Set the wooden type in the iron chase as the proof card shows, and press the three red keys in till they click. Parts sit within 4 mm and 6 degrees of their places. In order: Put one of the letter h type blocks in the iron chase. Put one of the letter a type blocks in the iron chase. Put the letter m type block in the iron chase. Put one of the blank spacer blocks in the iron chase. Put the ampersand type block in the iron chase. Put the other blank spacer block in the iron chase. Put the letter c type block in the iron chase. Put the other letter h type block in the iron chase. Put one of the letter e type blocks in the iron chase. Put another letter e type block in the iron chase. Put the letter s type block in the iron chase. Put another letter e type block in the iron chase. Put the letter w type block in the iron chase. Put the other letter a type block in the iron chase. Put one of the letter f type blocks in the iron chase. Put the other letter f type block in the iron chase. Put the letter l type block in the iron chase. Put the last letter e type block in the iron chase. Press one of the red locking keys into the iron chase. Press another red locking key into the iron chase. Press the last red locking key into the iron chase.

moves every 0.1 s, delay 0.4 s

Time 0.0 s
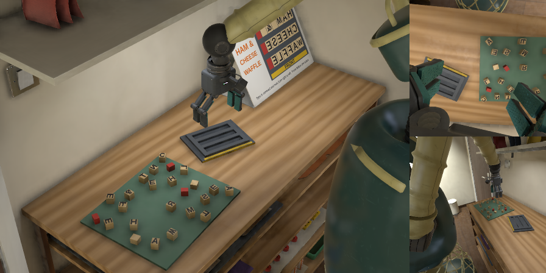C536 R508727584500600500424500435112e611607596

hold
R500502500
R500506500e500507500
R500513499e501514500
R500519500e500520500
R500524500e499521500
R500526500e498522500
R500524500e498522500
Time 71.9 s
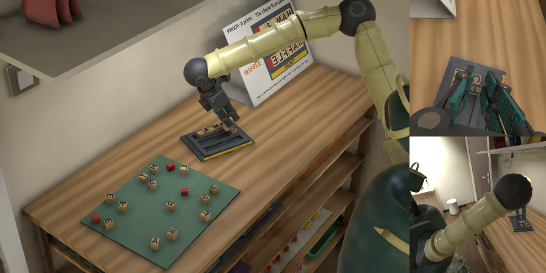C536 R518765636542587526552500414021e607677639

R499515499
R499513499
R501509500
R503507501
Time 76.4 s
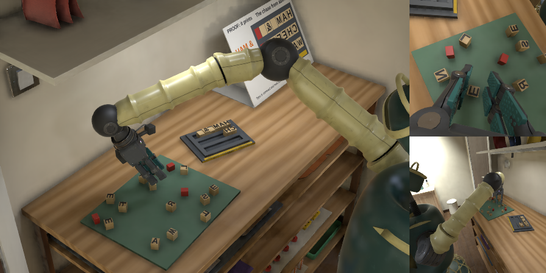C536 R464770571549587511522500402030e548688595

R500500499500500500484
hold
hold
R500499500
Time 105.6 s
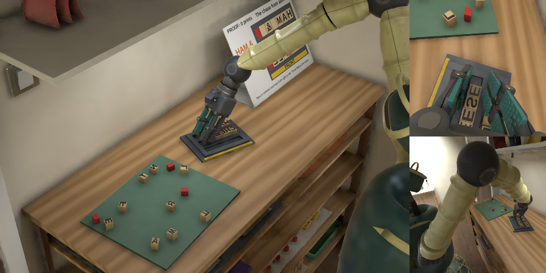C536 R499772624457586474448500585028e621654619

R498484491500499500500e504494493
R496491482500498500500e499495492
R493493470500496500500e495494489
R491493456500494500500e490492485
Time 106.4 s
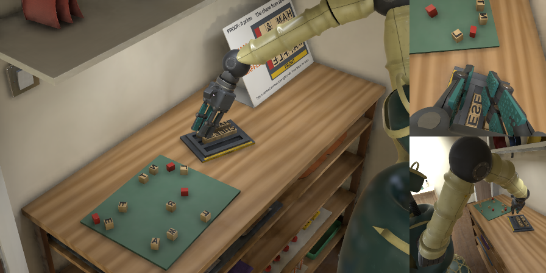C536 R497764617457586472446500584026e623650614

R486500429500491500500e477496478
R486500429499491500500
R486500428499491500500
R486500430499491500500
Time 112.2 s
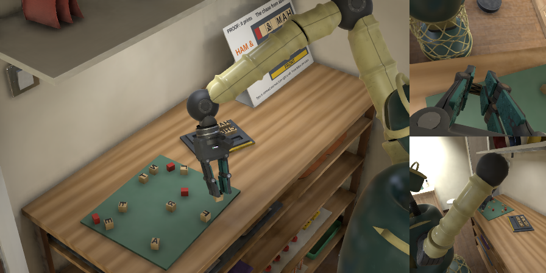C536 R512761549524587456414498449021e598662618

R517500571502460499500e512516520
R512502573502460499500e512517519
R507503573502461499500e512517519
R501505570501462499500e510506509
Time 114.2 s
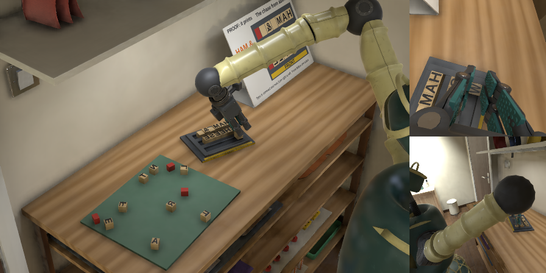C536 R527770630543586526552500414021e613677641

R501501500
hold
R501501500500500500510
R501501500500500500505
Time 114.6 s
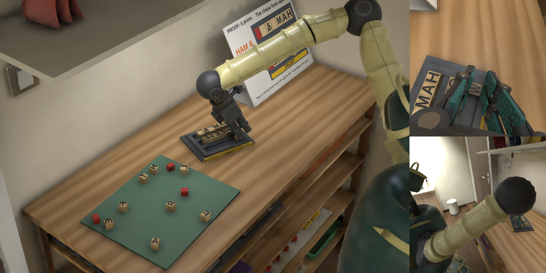C536 R528772630543587526552500414021e613678642

hold
hold
R500497500
R499487499e503498500
R499479498e505495498
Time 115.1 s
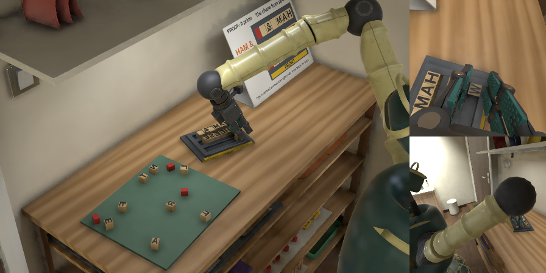C536 R528772631542587526552500414031e613678642

R498481494
R495488489500502499500
R490492479500504500500
R485494468500506500500e479493486
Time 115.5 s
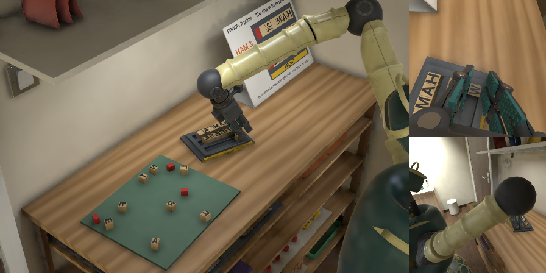C536 R528770631543587526552500414026e614678642

R479493455500508500500e470492481
R474495446500509500500e463491475
R471497441500510500500e460492471
R471498439500510500500e459494469
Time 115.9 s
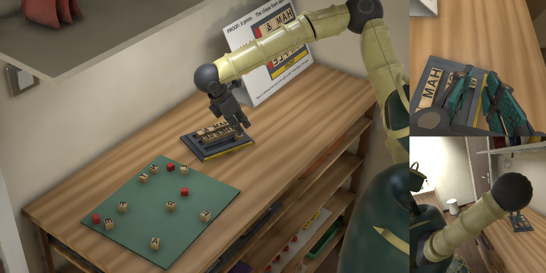C536 R526764626543587524549500413026e612674639

R470499438499510500500e459496467
R469499438499511500500e460498467
R469500438500511500500e461500466
R469500438500510500500e461501464
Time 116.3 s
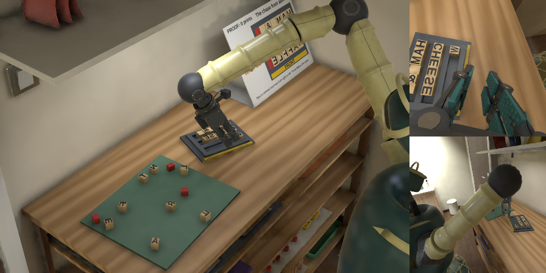C536 R516762604546587519538500407026e597671628

R469500438499510500500e463503463
R469501439499511501500e465505463
R468501439499511501500e466507462
R467501439499511501500e466509461
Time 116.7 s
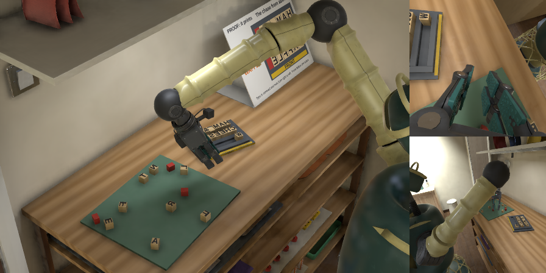C536 R503762577549586512523501403026e579669613

R467503440500510500500e467512461
R468504440500510500500e468514460
R469506443499510501500e471515461
R472507450499509501500e475516465
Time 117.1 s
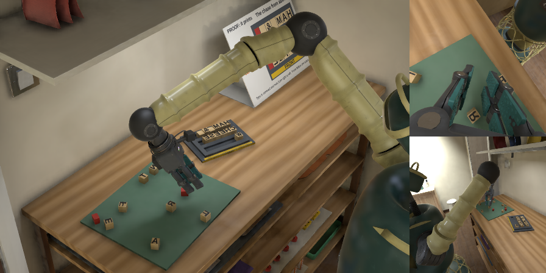C536 R489762550550586504508500400026e563671596

R479506464499506501500e482513475
R487504477499504501500e489509485
R494502490e495504494
R498501497500501500500e498501498
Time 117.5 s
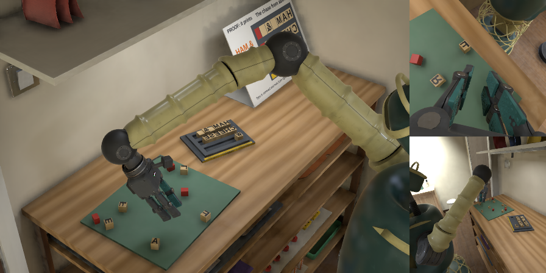C536 R477763527551586498495501400026e549677578

hold
hold
hold
hold
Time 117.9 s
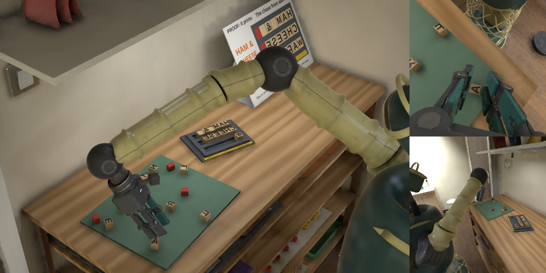C536 R469765513550587493487500401026e544681570

R501505499500500500504
R501510498500499500500
R500513498
R500513499
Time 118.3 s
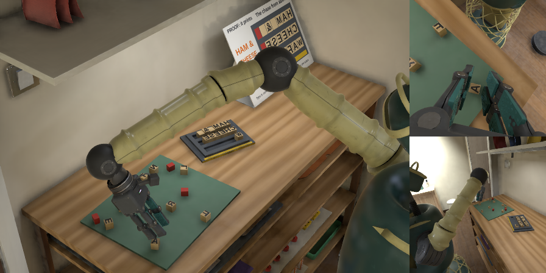C536 R469765513550587493486500401026e543681570

R500511500
R500508500
R500504500
hold
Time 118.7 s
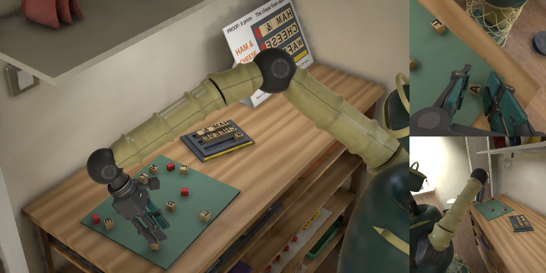C536 R469769513550586494487500401030e543682569

hold
R500500500500500500484
hold
hold
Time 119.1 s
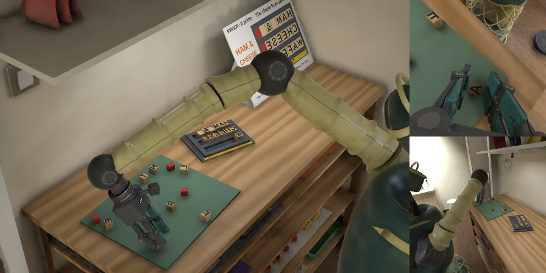C536 R469773512550586494487500401030e542684569

hold
R500497500
R500488500500500500492
R501479501e506493502
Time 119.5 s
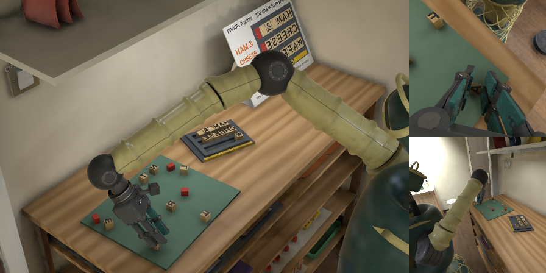C536 R469773513550586494487500401021e542684569

R504479505500499500500e508492506
R506486512500498500500
R512491522500496500500
R519493534500494500500
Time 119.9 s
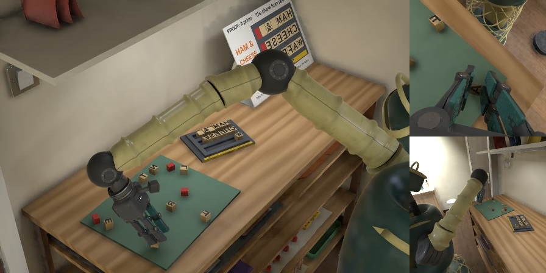C536 R469769513550586494487500401021e542683569

R525493548500492500500e524487535
R529494558500491500500e528488542
R532496564500490499500e532488544
R534497566500489499500e534489543
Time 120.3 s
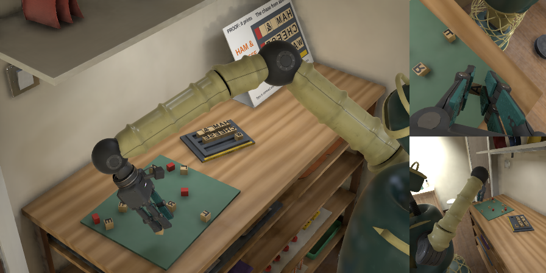C536 R473764520550587496492500400021e546679573

R533498568501488499500e535491543
R533498569501488500500e537493542
R533500569501488500500e539496541
R532500568501488499500e539499539
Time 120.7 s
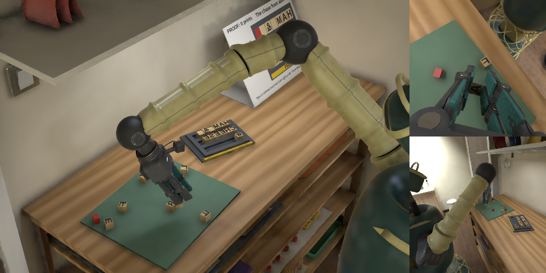C536 R484762541549587501503499400021e558673590

R531500568501488499500e539501538
R531500569501488499500e541502537
R531501569501488500500e542504535
R530503568501488500500e543506534
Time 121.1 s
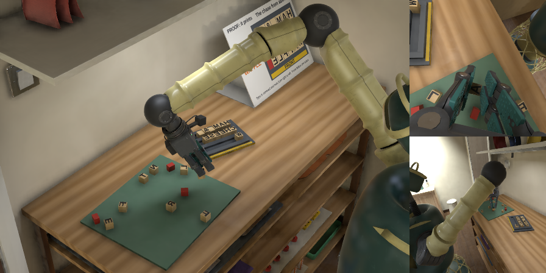C536 R500761574548587511523500403021e575670609

R528505564501489499500e540509531
R525506557501490499500e535510526
R518506543501493500500
R511504526501495500500
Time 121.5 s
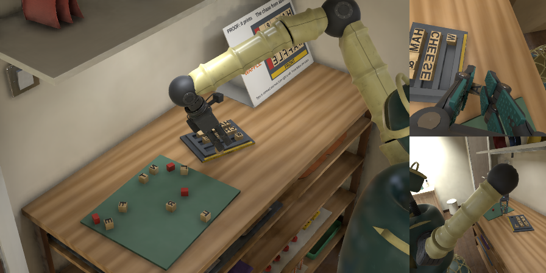C536 R513762604546587519539500408021e593671626

R505502512
hold
hold
hold
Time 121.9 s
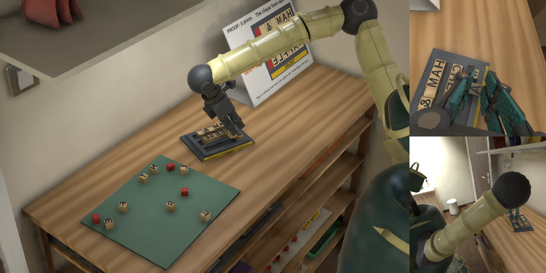C536 R523764626543587525550500414021e608675638

hold
R499507499
R499513499
R499515499e496507504
R500512500
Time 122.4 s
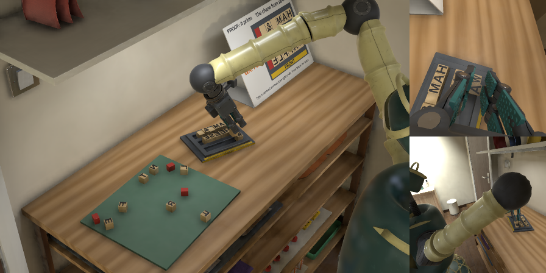C536 R523765628543586526552500414021e610675639

R502509501
R503507501
R503505502
R501501500
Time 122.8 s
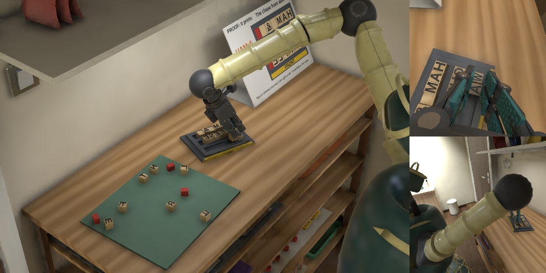C536 R523769627543586526551500414021e608677639

R501501501
hold
R501501501500500500510
R501501500500500500505
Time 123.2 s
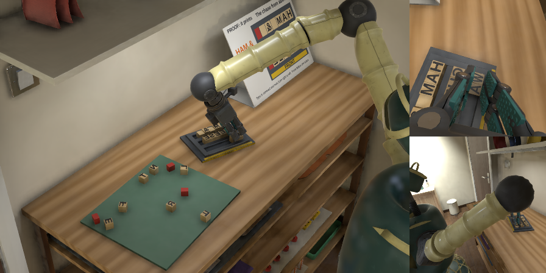C536 R524772628543587526552500414021e608678640

hold
hold
R500497500
R499488500
R499479498e504493496
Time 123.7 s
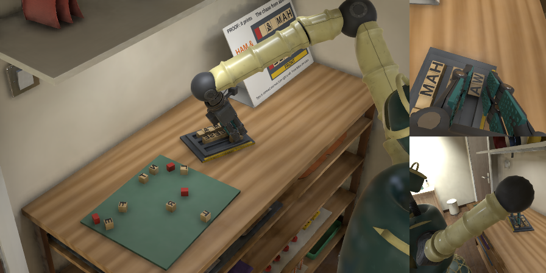C536 R524772628543587526552500414026e609678641

R499479493500502500500e502493496
R500486487500505499500e498494494
R498492475500509499500e491493490
R497493462500514500500e487491486
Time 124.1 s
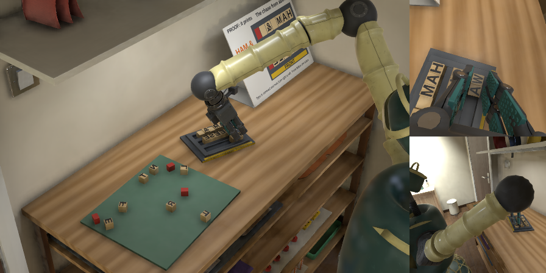C536 R524771628543587526551500414026e609677640

R495493448500520500500e482488482
R493495437500524500500e477487477
R489497430500526500500e474487474
R486498427499527500500e474488473
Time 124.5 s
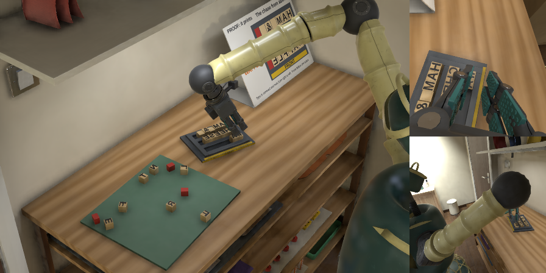C536 R523764622545587522545500411026e608674637

R483499427499528500500e474489471
R481500428499528500500e475491471
R478501429499527500500e475492471
R476502430499527501500e475493470
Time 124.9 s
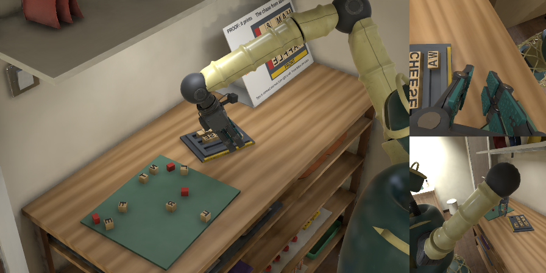C536 R521762597550586508514501401026e599669627

R475505434499526501500e477495472
R476507442499524501500e479497474
R481507458499517501500e484499482
R488505474499511501500
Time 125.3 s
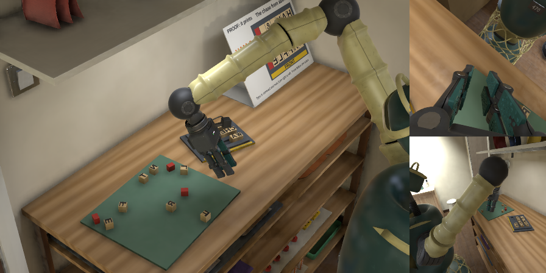C536 R513762566549586488474501403026e588664614

R494503487
hold
hold
hold
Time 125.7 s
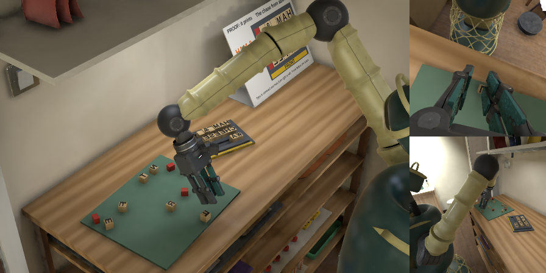C536 R504764543543587474447501415026e578662602

hold
R500505499500500500504
R499510498
R499513498
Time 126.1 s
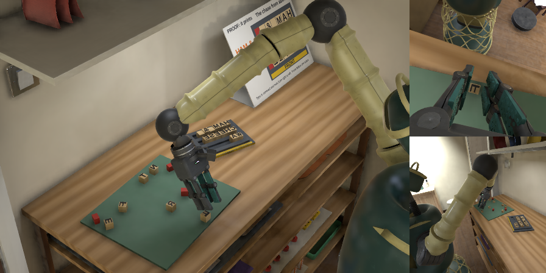C536 R502765538540587471441500419026e577662601

R499514499
R500511500
R500508500
hold
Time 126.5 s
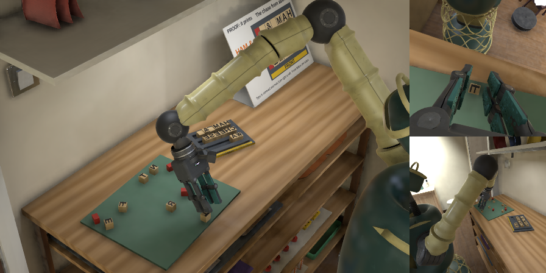C536 R502767538540587471441500419030e576663601

R500501500
hold
hold
R500500500500500500484
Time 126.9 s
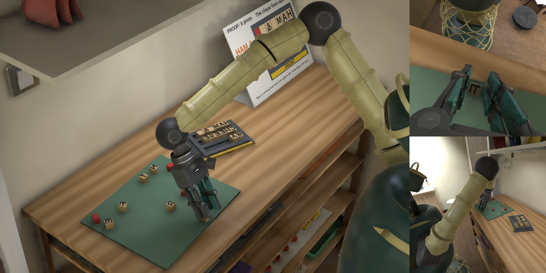C536 R501772538540587471441500419030e574665601

hold
hold
hold
R500493500
R500482500500500500492
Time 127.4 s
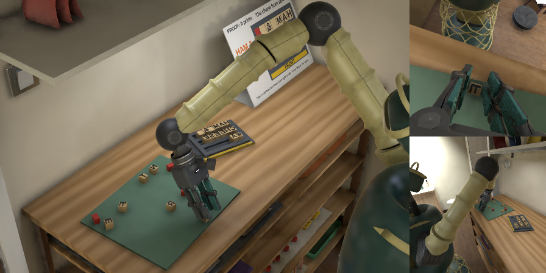C536 R501773538540587471441500419027e574665601

R502478502500499500500
R504482507500497500500e509497506
R507488517500493500500
R511491528500489499500
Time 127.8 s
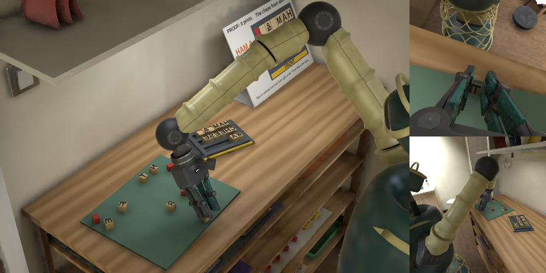C536 R502772538540587471441500419021e574664601

R516493540500484499500
R519495553500479500500e518506526
R520496562500475500500e520508530
R519498567501474499500e520509529
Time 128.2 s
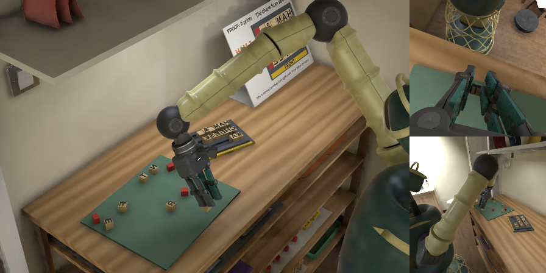C536 R503764542541587473445500416021e579662603

R517499568501473499500e520509527
R515500570501473500500e521510527
R512501571501473500500e521511526
R510502571502472500500e521512525
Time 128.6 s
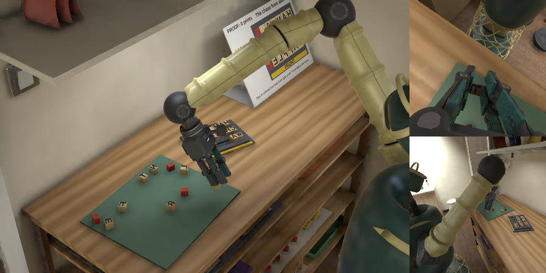C536 R511761563547587485472499404021e587665614

R507503568502472500500e520513524
R504505564501474500500e518513522
R502507552501479500500e514512517
R501507536502486500500e509509511
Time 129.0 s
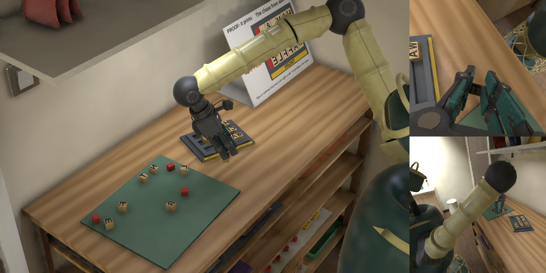C536 R516761589549587501505499400021e596669626

R500504519502492500500
R499502507501496500500
hold
hold
